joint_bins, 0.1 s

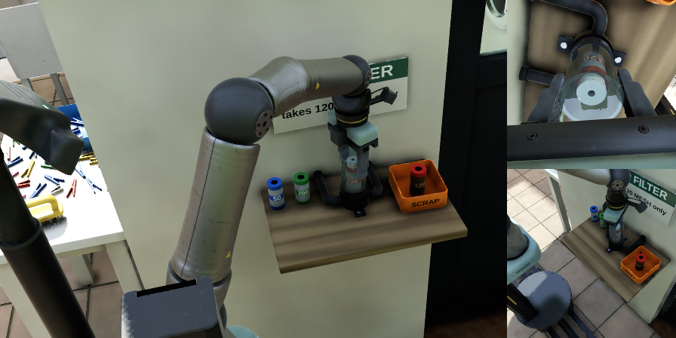R joints 68 19 22 99 -8 63 -153, 356 -375 105, 0 0 -100, -94 -34 0, 53. Torso joints 420. Camera -626 -105 952, 77 -5 -63, -16 -98 -13

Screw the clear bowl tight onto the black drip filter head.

128 128 128 128 128 128 127 100 128
